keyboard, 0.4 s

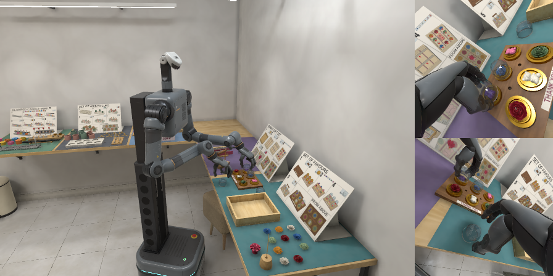R 83 796 1460, -1 100 -1, 100 1 -5, 64, tips 17 6 124, 27 87 125, 6 87 125, -13 41 67. L 262 815 1606, -1 100 1, -92 -1 39, 43, tips 17 -17 123, 26 -78 125, 6 -75 124, -14 -43 56. Base. Camera 871, 0 35 94, 100 1 0

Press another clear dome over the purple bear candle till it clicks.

L> f10 w1 x15
